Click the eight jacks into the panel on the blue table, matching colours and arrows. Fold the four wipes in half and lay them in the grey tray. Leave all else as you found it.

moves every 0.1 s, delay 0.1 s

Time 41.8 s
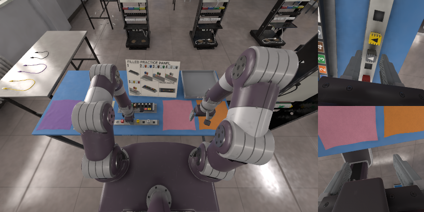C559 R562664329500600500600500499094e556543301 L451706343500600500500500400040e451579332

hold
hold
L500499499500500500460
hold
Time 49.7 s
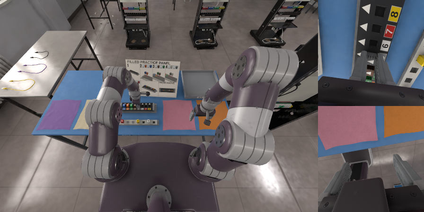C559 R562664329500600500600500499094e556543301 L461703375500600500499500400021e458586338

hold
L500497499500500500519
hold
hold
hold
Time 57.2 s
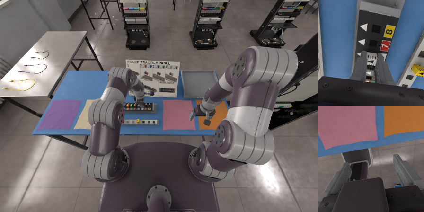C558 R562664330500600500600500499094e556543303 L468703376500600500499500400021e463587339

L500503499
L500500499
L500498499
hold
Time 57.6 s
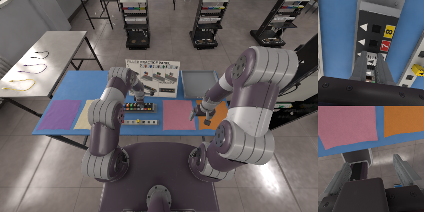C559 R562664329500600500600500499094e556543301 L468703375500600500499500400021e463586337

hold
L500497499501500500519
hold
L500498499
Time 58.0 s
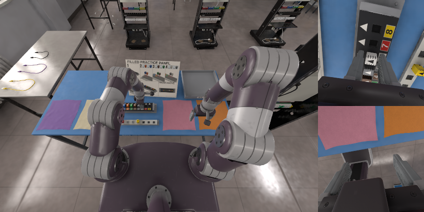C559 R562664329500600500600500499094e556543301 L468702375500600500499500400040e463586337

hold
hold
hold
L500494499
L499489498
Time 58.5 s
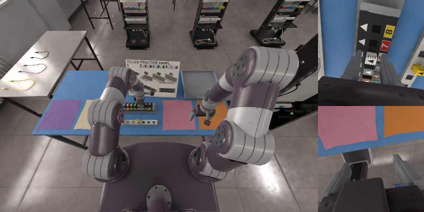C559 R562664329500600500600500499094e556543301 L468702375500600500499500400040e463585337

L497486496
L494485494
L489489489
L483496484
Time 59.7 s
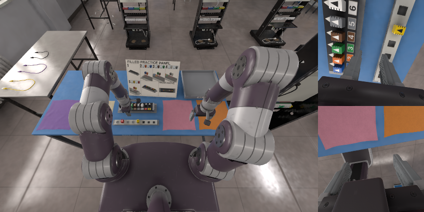C558 R562664329500600500600500499094e556543301 L443696354500600500499500400040e446572329

L475500478
L477502478
L481508482
L486514487
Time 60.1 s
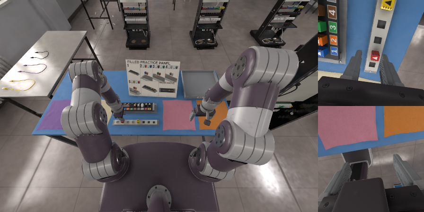C558 R562664329500600500600500499094e556543302 L434698345500600500499500400040e438572327

L492517493
L497517497
Re500500499 L499515499e497514509
L500512499
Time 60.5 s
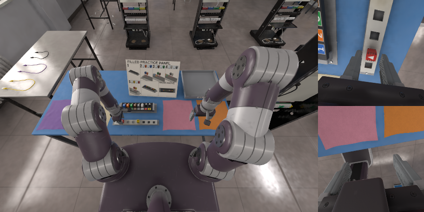C558 R562664329500600500600500499094e556543301 L431705343500600500499500400040e435579330

hold
L501501499
hold
L500499499500500500460
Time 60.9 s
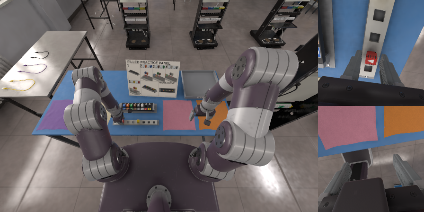C558 R562664329500600500600500499094e556543301 L432707343500600500499500400040e435581331

hold
hold
hold
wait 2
L500494499
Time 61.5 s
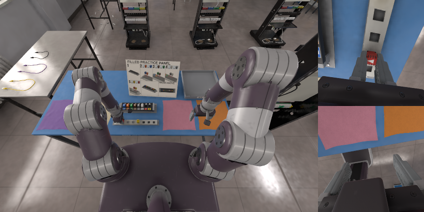C558 R562664329500600500600500499094e556543301 L432707343500600500499500400021e435580331

L500488499
L500484499
L501481500
L503478500
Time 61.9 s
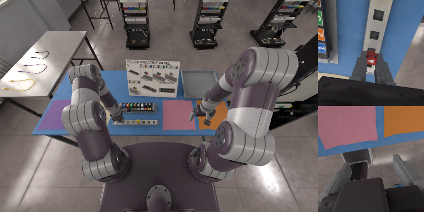C558 R562664329500600500600500499094e556543301 L432701343500600500499500400021e435575328

L505476503
L512480508
L520486514
L526492518
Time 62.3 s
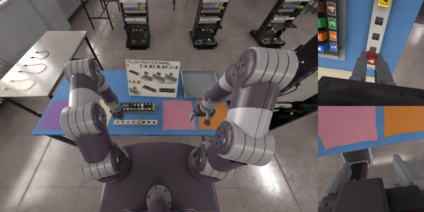C558 R562664329500600500600500499094e556543301 L437693347500600500499500400021e441568327

L528497520
L529499521
L530500522
L531499522
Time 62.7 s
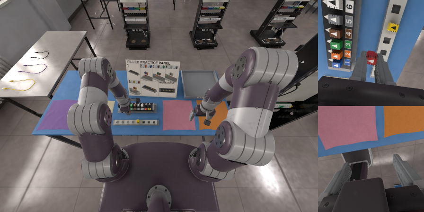C558 R562664329500600500600500499094e556543301 L449692356499600499499499400021e450570329

L531499522
L529499521
L528499521
L527499520
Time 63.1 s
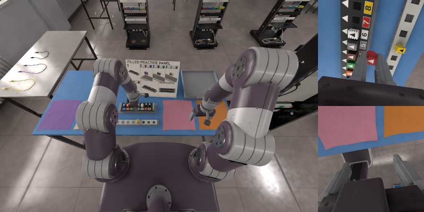C558 R562664329500600500600500499094e556543301 L462692366499600499499499400021e459573332

L525500518
L523501516
L520504514
L513510510
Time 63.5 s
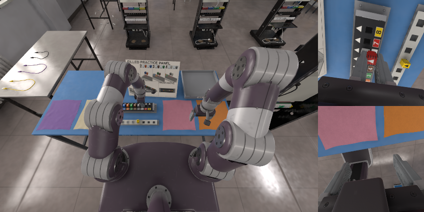C559 R562664329500600500600500499094e556543301 L472693373499600499499499400021e464576334

L507514505
L503514502
L500512500501500500500
L499506499
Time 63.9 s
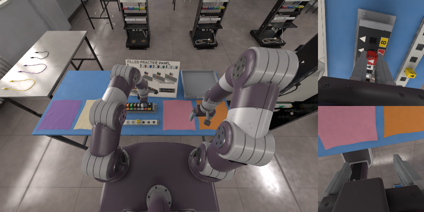C559 R562664329500600500600500499094e556543301 L475699375500600500499500400021e467584336

hold
hold
L500500499
L499501499
L499502499
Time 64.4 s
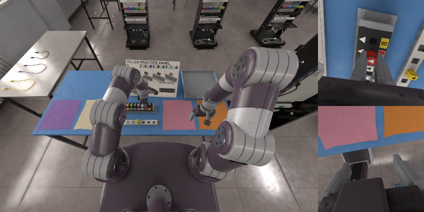C558 R562664329500600500600500499094e556543301 L475700375500600500499500400021e467584337

L500503499
L500503499
L500502499
L500502499
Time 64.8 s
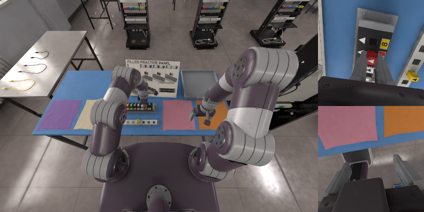C558 R562664329500600500600500499094e556543301 L475701375500600500499500400021e467585337

hold
hold
L499503499
L499504499
L500506499
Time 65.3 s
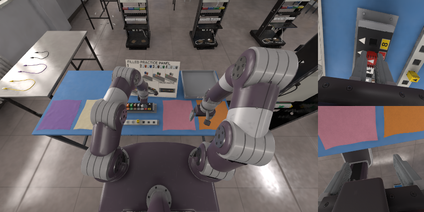C558 R562664329500600500600500499094e556543301 L475702375500600500499500400021e467586337

L500508499
L500510499
L500510499
L499509499
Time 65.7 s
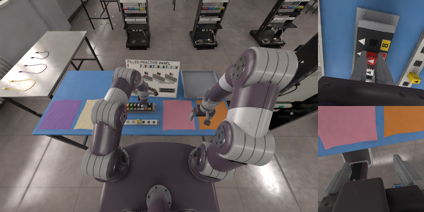C558 R562664330500600500600500499094e556544302 L475703376500600500499500400021e467587338

hold
hold
hold
L500506499
L500503499
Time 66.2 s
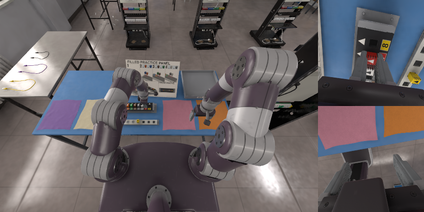C558 R562664330500600500600500499094e556544302 L475703376500600500499500400021e467587338

L500500499
L500498499
hold
hold
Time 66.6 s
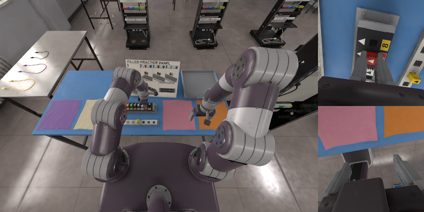C559 R562664329500600500600500499094e556543301 L475703375500600500499500400021e467587337

L500498499500500500519
hold
hold
hold
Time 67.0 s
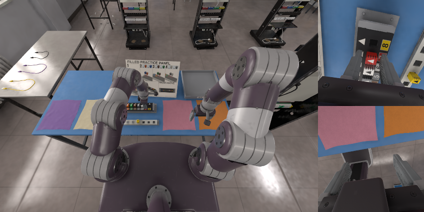C559 R562664329500600500600500499094e556543301 L475703375500600500499500400040e467587337

L499499499
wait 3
L500494499
L499489498
L498485495
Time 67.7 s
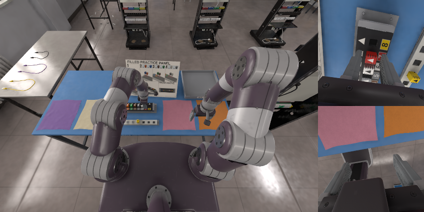C559 R562664329500600500600500499094e556543301 L475702375500600500499500400040e467586337

L497484492
L494490484
L490496476
L488499471
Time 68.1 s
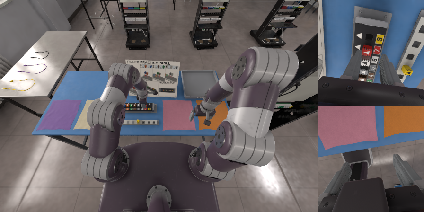C559 R562664329500600500600500499094e556543301 L473696370500600500499500400040e465578334

L487499469
L487500468500500500500
L487500468
L487500468
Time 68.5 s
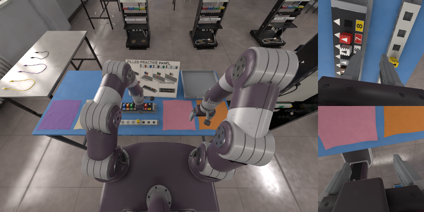C558 R562664329500600500600500499094e556543301 L467696357500600500499500400040e462573330

L488501469
L490507474
L492514480
L495518488
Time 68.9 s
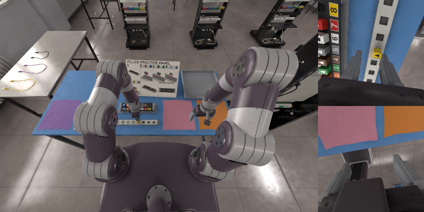C558 R562664329500600500600500499094e556543301 L462698345500600500499500400040e460573329

L498519495
L499516498
L500512499
L500506499
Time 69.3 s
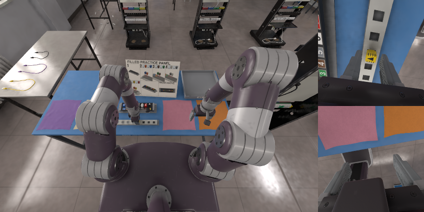C559 R562664329500600500600500499094e556543301 L461706343499600500499500400040e460579331

hold
hold
L500499500500500499460
hold
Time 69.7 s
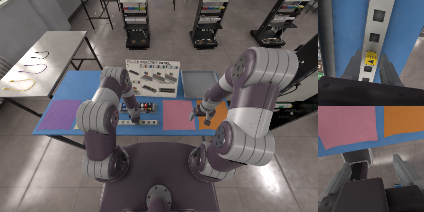C558 R562664329500600500600500499094e556543301 L461707343499600500499500400040e460580331

hold
hold
hold
hold
L499495499
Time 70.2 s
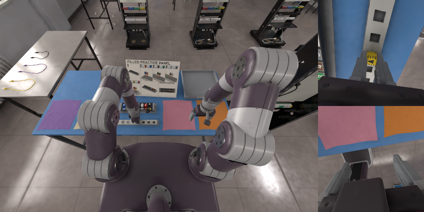C558 R562664329500600500600500499094e556543301 L461707343500600500499500400021e460580332

L499489499500500500500
L500483499
L501480499
L502477501
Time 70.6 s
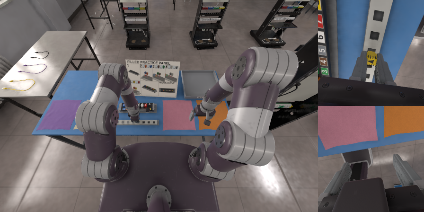C559 R562664329500600500600500499094e556543301 L461702343500600500499500400021e460576331

L503476505
L508480513
L514487521
L517493527
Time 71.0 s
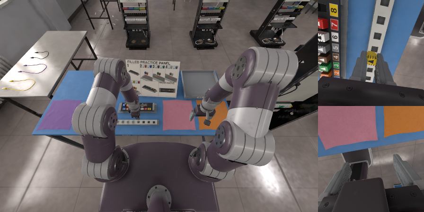C558 R562664329500600500600500499094e556543301 L465693349500600500499500400021e462568328

L518497529
L519499529
L519499529
L518499528
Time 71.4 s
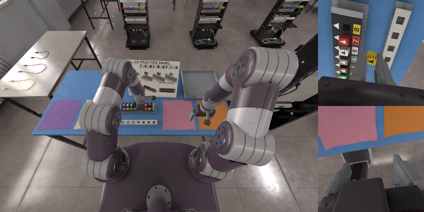C559 R562664329500600500600500499094e556543301 L474692362500600499499499400021e467572330

L517500527
L516501524
L514503521
L509509515
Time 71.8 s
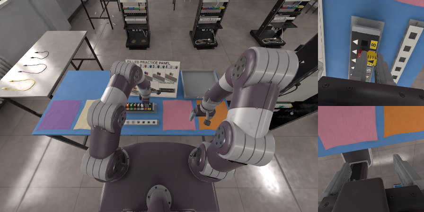C559 R562664329500600500600500499094e556543301 L481693373500600499499499400021e470578334

L505515508
L502514503
L500511500
L499506499
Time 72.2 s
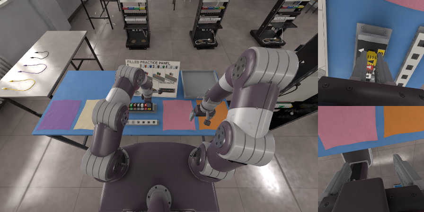C559 R562664329500600500600500499094e556543301 L482699375500600500499500400021e471584336

hold
hold
L500500499
L500501499
L500502499
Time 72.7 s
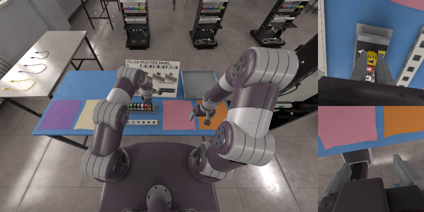C559 R562664329500600500600500499094e556543301 L482700375500600500499500400021e471585336

L500503499
L500503499
L500504499
hold
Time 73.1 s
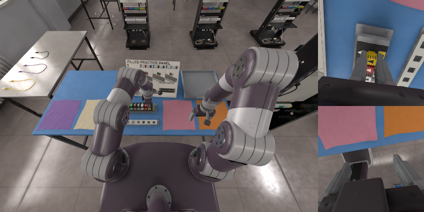C558 R562664329500600500600500499094e556543301 L482701375500600500499500400021e472586337

hold
hold
hold
L500502499
